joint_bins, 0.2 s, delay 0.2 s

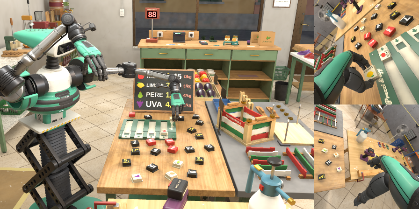R joints 123 36 -66 83 -101 106 -136, 516 -153 462, 0 0 -100, 100 0 0, 96, tips 15 -12 123, 21 106 124, 4 106 125, -13 107 122, -28 104 102. L joints 78 76 -73 78 116 -64 -56, 529 436 88, 2 0 -100, -66 75 -1, 32, tips 15 -24 124, 23 -71 125, 6 -71 125, -10 -42 57, -22 -41 51. Torso joints 249. Base. Camera 1392 -973 775, -54 77 -35, 82 58 2

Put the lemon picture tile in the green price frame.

128 128 128 128 128 128 128 255 128 128 128 128 128 128 128 128 128 128 128 128 128 128 128 129 111 132 119 130 97 91 46 128 128 128 128 128 128 128 128 128 128 128 128 128 128 128 128 128 128 128
